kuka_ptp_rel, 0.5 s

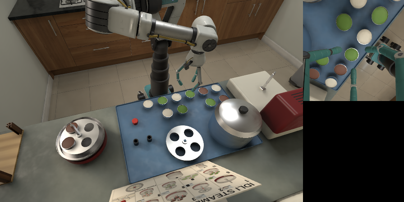R joints 114 31 -111 106 -75 77 70, 452 -43 131, 0 -1 -100, -100 1 0, 64, tips 0 -38 199, 33 19 199, -33 19 200. Torso joints 339. Base. Camera 922 -424 734, -58 21 -79, 36 93 -1

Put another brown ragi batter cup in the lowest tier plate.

PTP_REL {A1 -4.85, A2 -11.84, A3 0.22, A4 -7.12, A5 -1.92, A6 -3.14, A7 1.69}
GRIP(64.5)
